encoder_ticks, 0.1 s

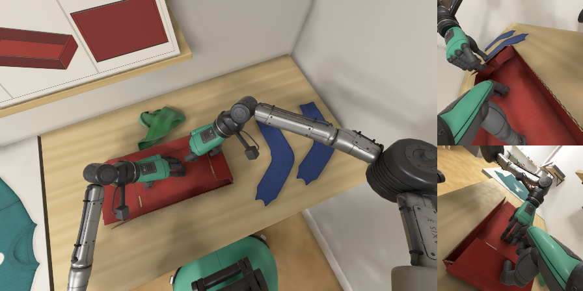R joints 80 45 -85 88 113 -56 -59, 508 -91 77, 0 8 -100, 4 100 8, 21, tips 17 22 106, 17 73 108, 6 44 74, -10 40 66, -22 39 59. L joints 42 18 -33 82 66 -83 -60, 505 48 15, 2 -3 -100, 0 100 -3, 96, tips 15 11 122, 21 -106 124, 4 -107 125, -13 -107 122, -28 -103 103. Torso joints 241. Base. Camera 300 -54 676, 35 -14 -93, -38 -93 0
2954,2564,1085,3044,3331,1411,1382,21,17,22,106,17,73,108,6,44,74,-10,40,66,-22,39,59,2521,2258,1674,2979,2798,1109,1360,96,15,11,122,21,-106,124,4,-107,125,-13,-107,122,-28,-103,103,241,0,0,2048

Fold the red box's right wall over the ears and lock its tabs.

2954,2574,1092,3041,3339,1399,1371,22,17,21,107,16,73,108,6,43,74,-10,40,66,-21,39,59,2522,2253,1660,2954,2785,1110,1353,87,13,8,122,21,-106,124,5,-99,128,-13,-107,122,-28,-104,102,240,0,0,2048
